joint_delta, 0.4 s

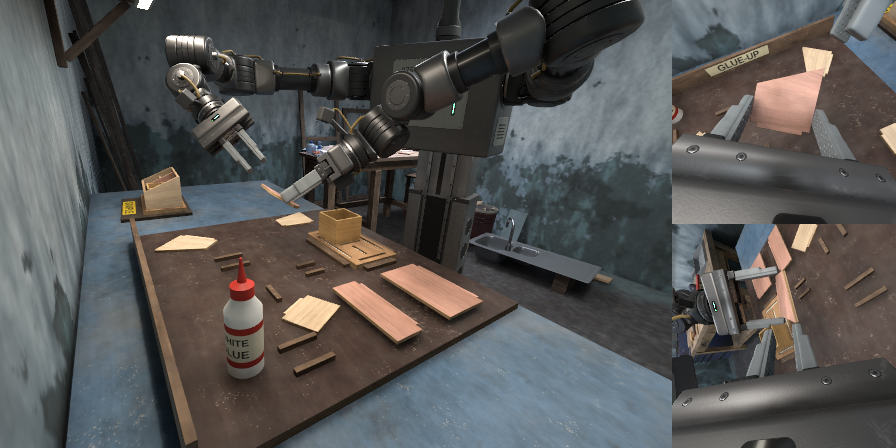R joints 87 36 -83 77 -63 39 -86, 591 -137 189, -13 77 -62, 68 -38 -63, 22. L joints 98 14 -117 111 -25 -44 -70, 586 -37 140, 65 -50 -57, -73 -62 -28, 74. Torso joints 757. Base. Camera 990 380 292, -75 -57 -33, -62 78 5

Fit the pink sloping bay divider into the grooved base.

R481470511506521468526500 L421599432527875500065490 B500500500
